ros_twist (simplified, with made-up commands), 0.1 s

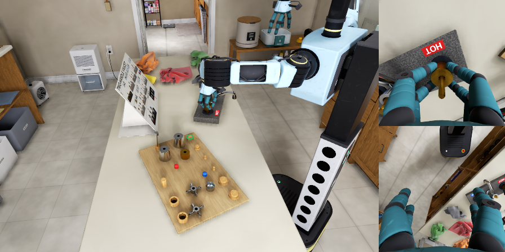R 363 -192 369, 0 0 -100, 0 100 0, 112, tips 19 -66 131, 19 66 131, -19 66 131, -19 -66 131. L 455 256 72, 0 0 -100, -14 99 0, 14, tips 19 14 129, 19 -16 130, -19 -15 130, -19 16 130. Base. Camera -259 1073 767, 58 -55 -61, -71 -70 -4

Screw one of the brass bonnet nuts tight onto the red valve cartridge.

right_twist: {linear: {x: 0.000, y: 0.000, z: 0.000}, angular: {x: 0.00, y: 0.00, z: 0.00}}
right_gripper: {position: 0.112}
right_thumb: {thumb_x: 0.000, thumb_y: 0.000, thumb_z: 0.000}
right_index: {index_x: 0.000, index_y: 0.000, index_z: 0.000}
right_middle: {middle_x: 0.000, middle_y: 0.000, middle_z: 0.000}
right_ring: {ring_x: 0.000, ring_y: 0.000, ring_z: 0.000}
left_twist: {linear: {x: 0.000, y: 0.000, z: 0.000}, angular: {x: -0.01, y: -0.01, z: -1.98}}
left_gripper: {position: 0.000}
left_thumb: {thumb_x: 0.000, thumb_y: 0.000, thumb_z: 0.000}
left_index: {index_x: 0.010, index_y: 0.011, index_z: 0.000}
left_middle: {middle_x: 0.010, middle_y: 0.005, middle_z: -0.005}
left_ring: {ring_x: 0.000, ring_y: -0.010, ring_z: 0.000}
cmd_vel: {linear: {x: 0.000, y: 0.000}, angular: {z: 0.00}}
